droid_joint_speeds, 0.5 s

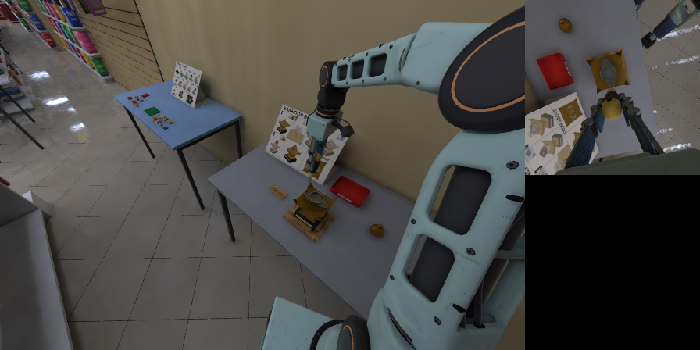R joints 3 26 28 89 -13 68 -38, 517 153 315, -1 0 -100, -91 41 1, 31. Torso joints 412. Base. Camera -4 162 749, 66 23 -72, 34 -94 0

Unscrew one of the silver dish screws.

[-0.28, -0.03, -0.40, -0.02, 0.19, -0.02, 2.05, 0.85, 0.000, 0.000, 0.000, 0.000]
